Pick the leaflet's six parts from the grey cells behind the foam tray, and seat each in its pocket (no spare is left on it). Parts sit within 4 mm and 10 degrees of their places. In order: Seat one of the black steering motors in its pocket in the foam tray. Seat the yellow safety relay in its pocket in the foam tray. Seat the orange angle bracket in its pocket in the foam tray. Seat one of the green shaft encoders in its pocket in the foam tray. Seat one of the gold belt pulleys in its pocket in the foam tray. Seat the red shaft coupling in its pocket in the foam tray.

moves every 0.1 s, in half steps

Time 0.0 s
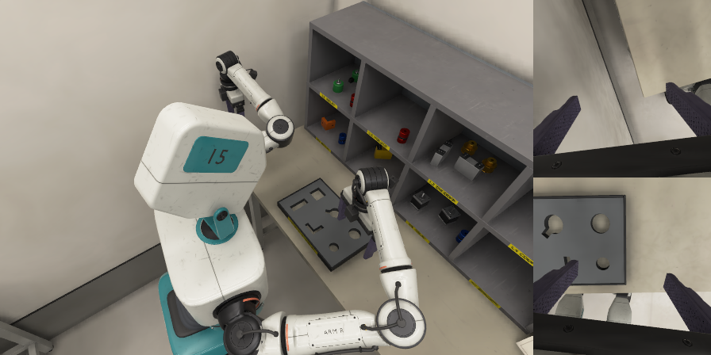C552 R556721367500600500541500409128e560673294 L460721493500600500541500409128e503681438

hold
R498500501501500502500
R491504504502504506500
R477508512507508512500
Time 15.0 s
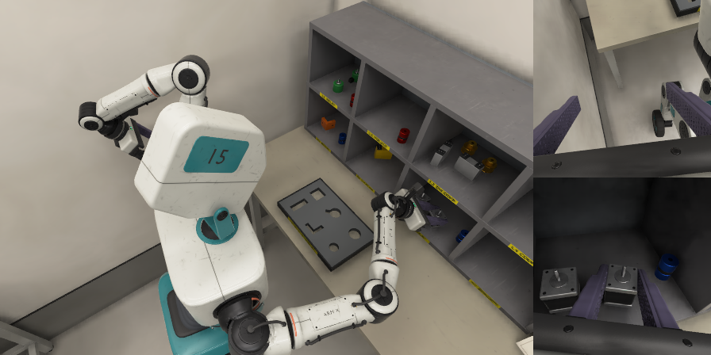C552 R634743397583553516519500402042e558704314 L409700433547585524545500411128e448621430

R409480487
R402480499501500502500
R400484510500496500500e501496497
R401486519499490498500e500494504
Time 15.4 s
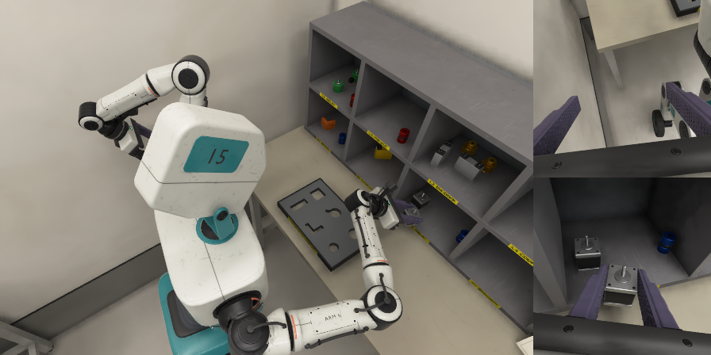C552 R612740397582554518521500402042e560703310 L409700433547585524545500411128e448622430

R400488526499488498500e497500512
R400490530501486497500e495502518
R400490536501484497500e492502523
R402490540501482497500e491492530
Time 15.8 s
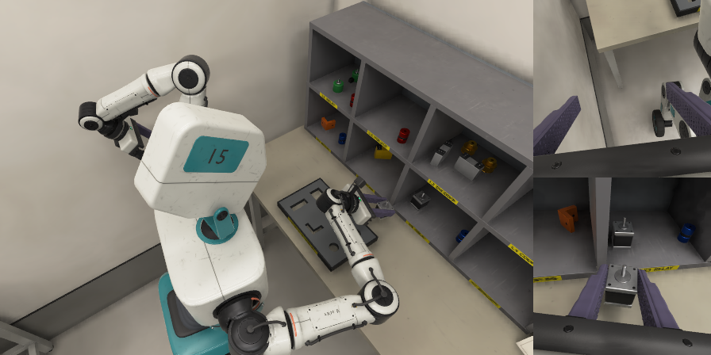C552 R590738405581553527532500405042e559703314 L409700433547585524545500411128e448621430

R403494544501480497500e490490533
R404494546503480497500e486494539
R404494546501482497500
R404492546501482497500
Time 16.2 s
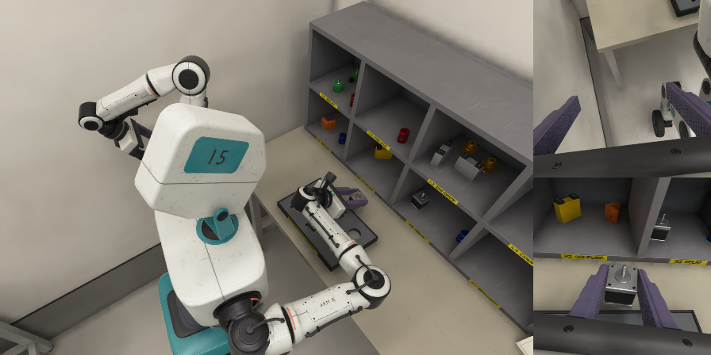C552 R572737413578551538544500410042e556702322 L409700433547585524545500411128e448622430

R403498544502480499500
R405506541502482499500e472504547
R411508541500488500500e468506551
R416508538500492500500e459508557
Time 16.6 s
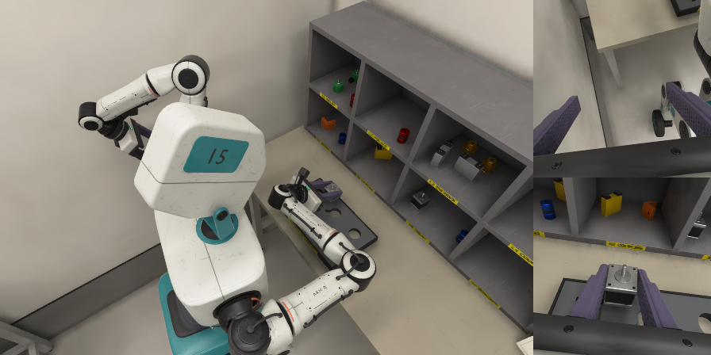C552 R549739424572550548555500417042e550704333 L409700433547585524545500411128e448622430

R430510530e460510550
R446508521500500500500e465504541
R470504511
R489500505
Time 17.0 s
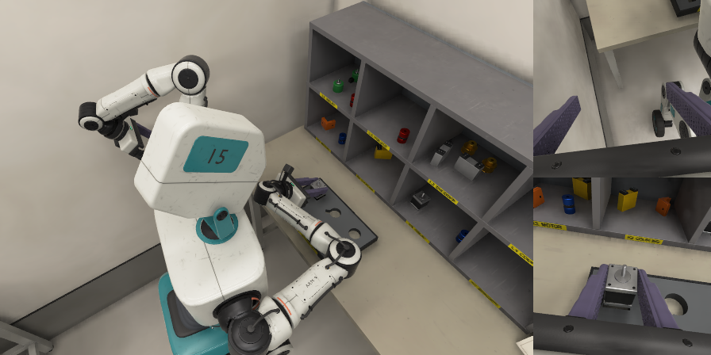C552 R539740429572550548555500417042e543705342 L409700433547585524545500411128e448622430

hold
hold
hold
R500502500500502500500
R503508501499504503500
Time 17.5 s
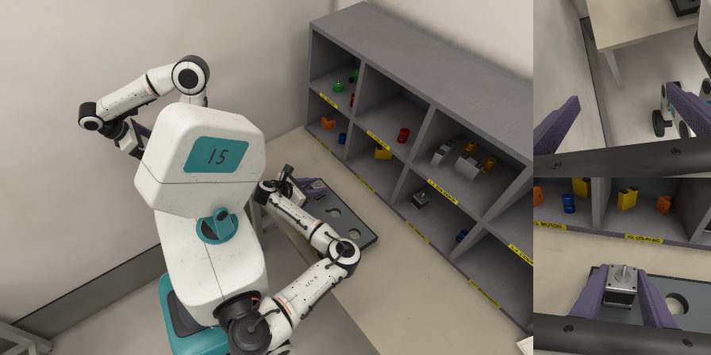C552 R539741429572551547555500416042e542705342 L409700433547585524545500411128e448622430

R503510501
R500508500
R499508498
R499510498
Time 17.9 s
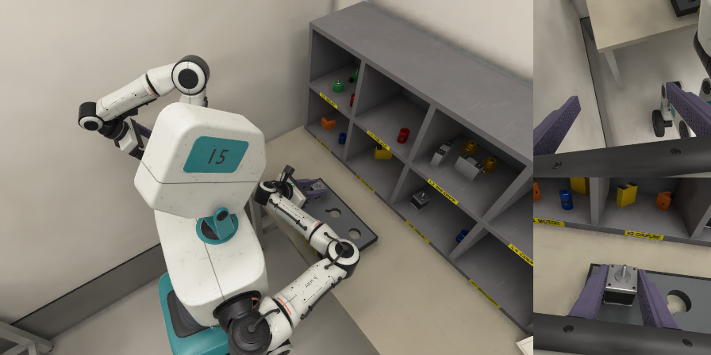C552 R539743429572551547554500416042e542707343 L409700433547585524545500411128e448622430

R500512500
R499516498
R497512499
R497508499
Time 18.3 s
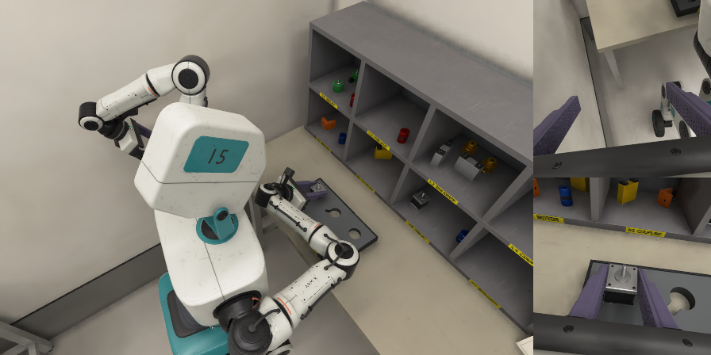C552 R540746429572551547554500416042e542708342 L409700433547585524545500411128e448622430

R497510499
R497508499
R497504499
hold
hold
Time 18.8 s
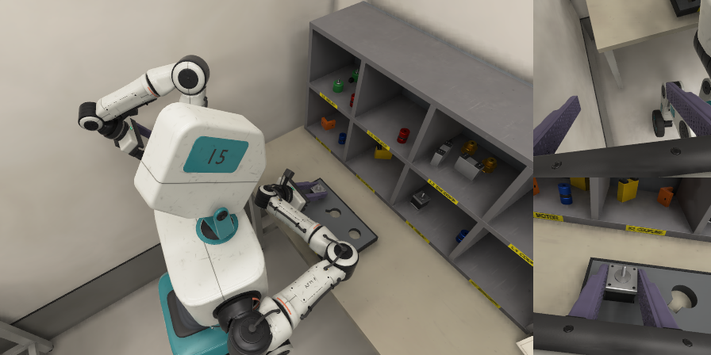C552 R539747429573551547554500416042e541709342 L409700433547585524545500411128e448622430

R500498500500500500500
hold
hold
hold
R500500500500500500522
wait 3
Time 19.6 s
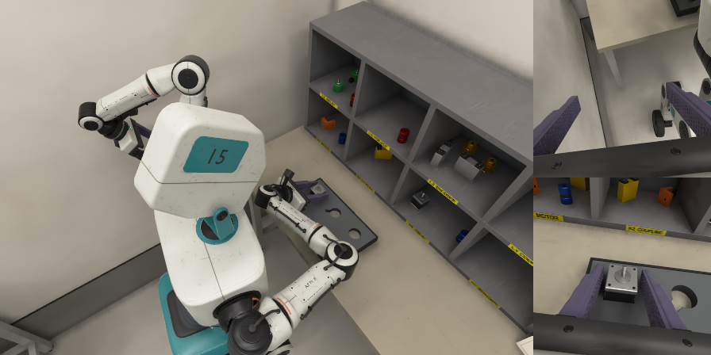C552 R539747429573551547554500416063e541709342 L409700433547585524545500411128e448622430

hold
hold
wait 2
R502482499498500501500
R506462498497500503500
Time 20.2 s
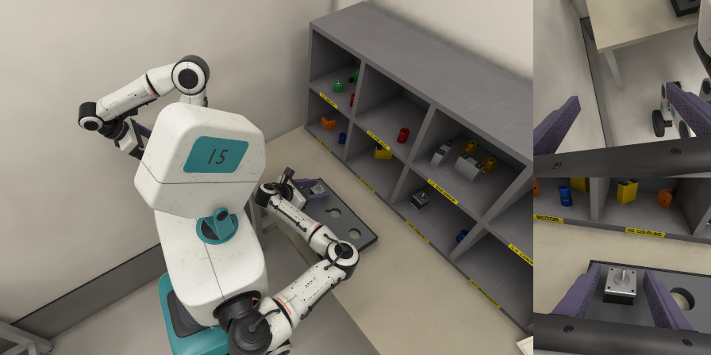C552 R540744429572551546554500416064e542708342 L409700433547585524545500411128e448622430

R520444496496498506500
R541436493491494510500
R562446486486488517500e546462450
R576460478484486522519e552464434
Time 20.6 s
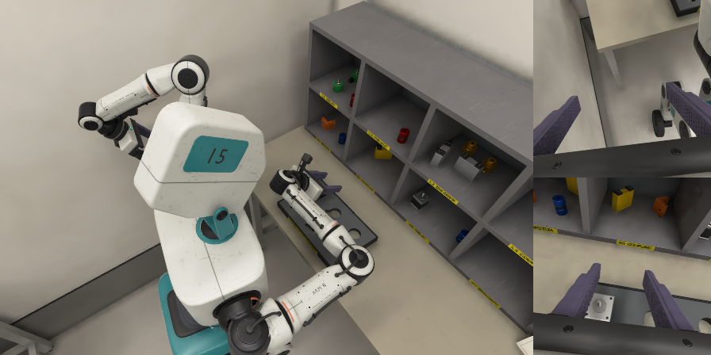C552 R550732426563562546559499420064e548701336 L409700433548585524545500411128e447621430

R576468469482484525500
R564472462482484523500
R542472460484488518500
R521472467488492512500
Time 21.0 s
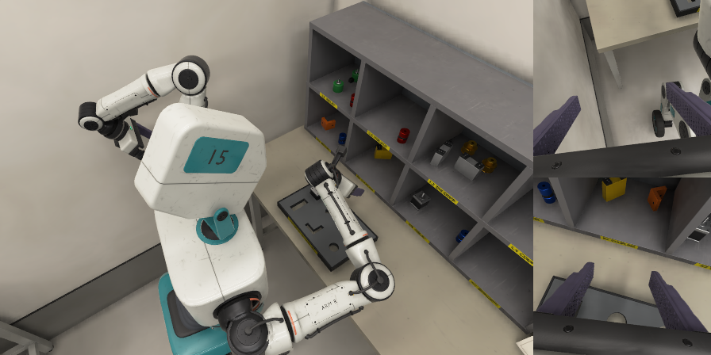C552 R562726418547577543568500426083e556696323 L409700433547585524545500411128e448622430

R507482482494496507500
hold
R500500500
R500500500
R500498500
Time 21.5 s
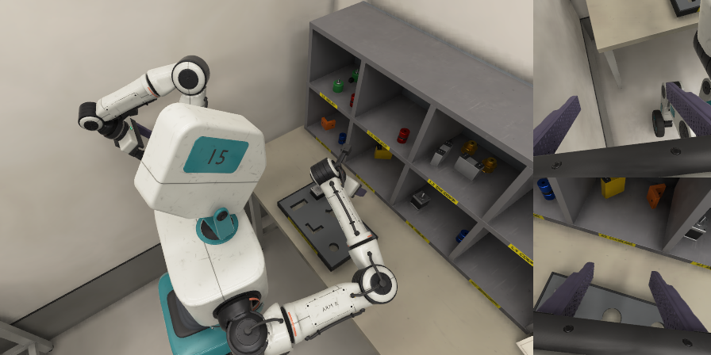C552 R562724416545579543569500427083e557695321 L409700433547585524545500411128e448622430

R500490500e500486500 L500490500e500488500
R500474500e500470500 L500472500e500472500
R500460500e500462500 L500460500e500462500
R500460500e500460500 L500460500e500460500
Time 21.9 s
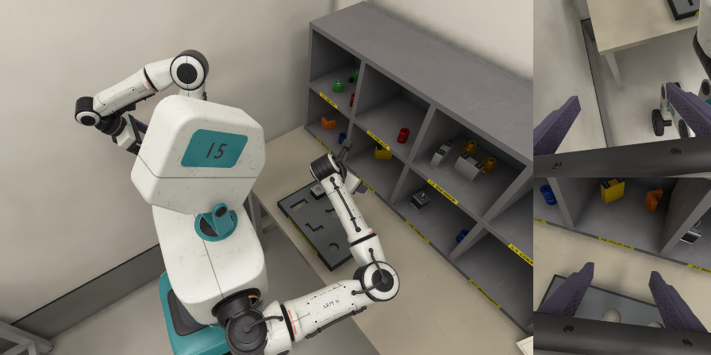C552 R562718416545578543568500427083e557689321 L409694433547585524545500411128e448617429

R500468500e500464500 L500466500e498462501
R500480500 L500482500e498476501
hold
hold
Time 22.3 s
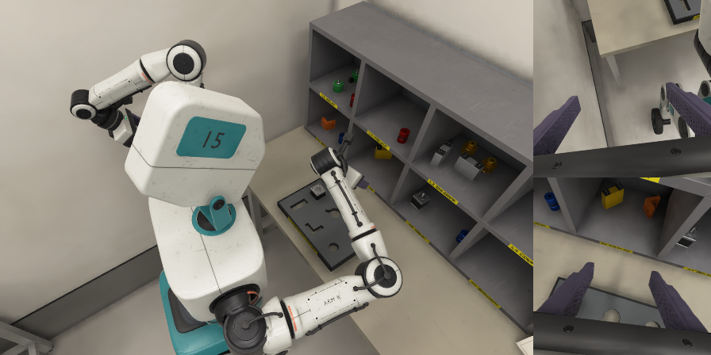C552 R562714417545578543568500427083e557684321 L409690433547585524545500411128e447611430

L500498500
hold
hold
R500500500 B500500504
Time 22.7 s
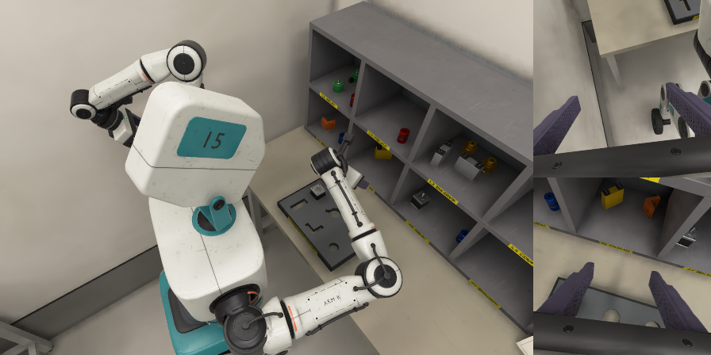C552 R562714416545578543568500427083e557684321 L409690433547585524545500411128e447611430

B500500516
B500500531
L498500501 B500500545
R497500503 B500500556
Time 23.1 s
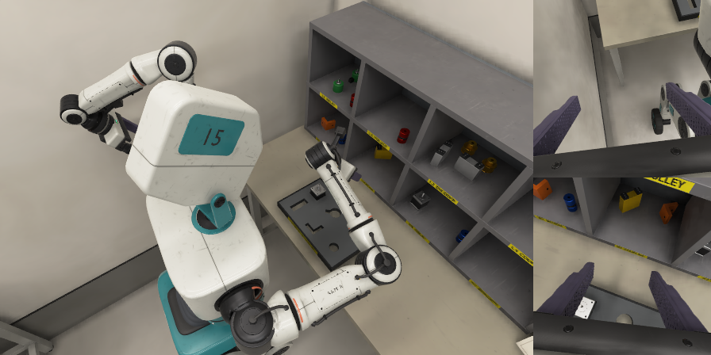C552 R556714426541578546575500433083e558684330 L401690429545585528553500415128e440611429

B500500564
L499500498 B500500568
L499500498 B500500569
B500500565
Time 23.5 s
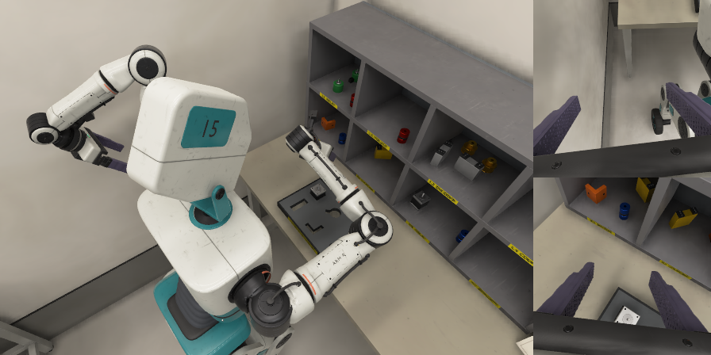C552 R535714447531579554587500450083e558684353 L383690417539585537569500428128e422611425

B500500557
B500500546
R502500499 B500500534
L501500502 B500500519
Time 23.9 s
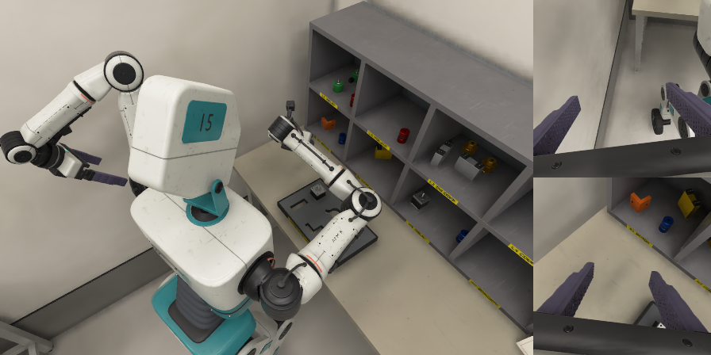C552 R519714458523579558593500463083e555684369 L373690407533585542579500439128e409611420

R502500499
R504500498 L503500501
hold
hold
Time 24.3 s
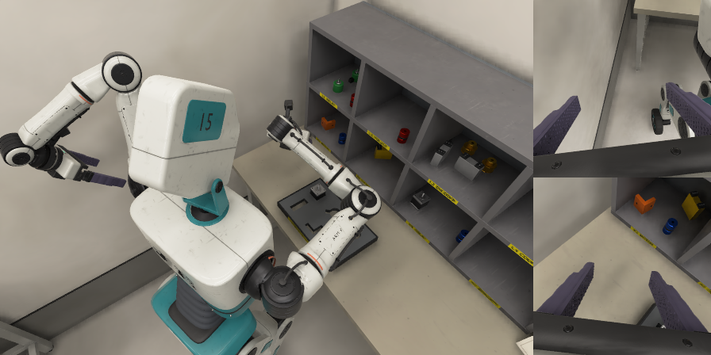C552 R518714459522578558593500464083e555684370 L372690406532585542580500439128e409611420

hold
R503500501
R517504499501500502500
R545510498503500503500e528530473
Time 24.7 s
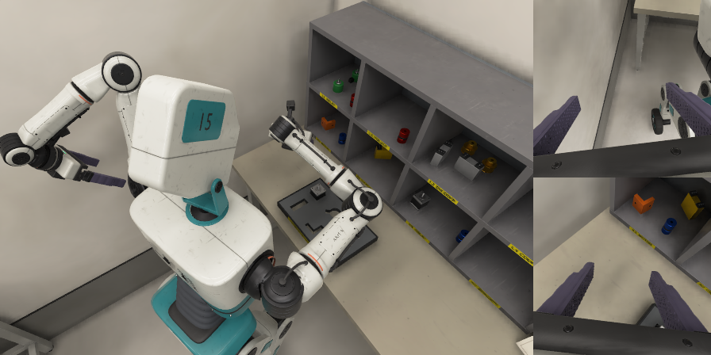C552 R521714459521578558593501465083e556685369 L372690406532585542580500439128e409611420

R578518495507500506500e541556454
R607528486507502506500e548570436
R627534476507504501500e550572420
R635536464508506494500e543568414
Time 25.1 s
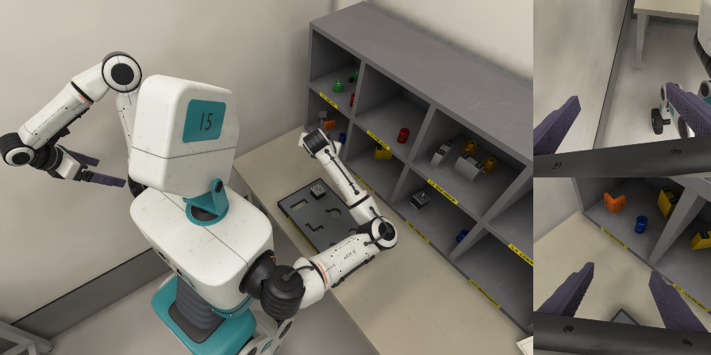C552 R546721454521575562593505463083e566699355 L372690406532585542580500439128e409611420

R629536455507506491500e533560416
R607530456502506490500e523546427
R573520468501506491500e514526451
R535510485e506512478
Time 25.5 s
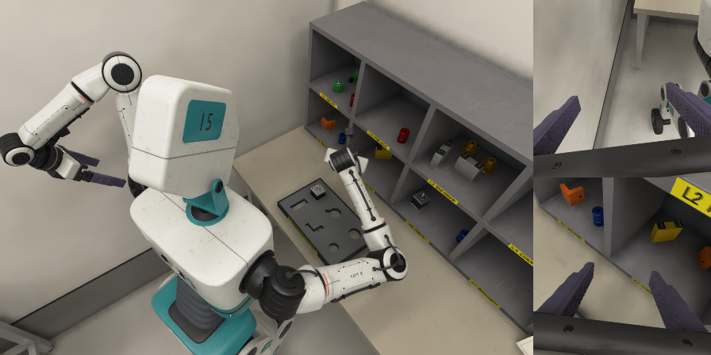C552 R566726445528572563592500460083e571709340 L372690406532585542580500439128e409611420

R509502496
hold
hold
hold
R514506507504502498500
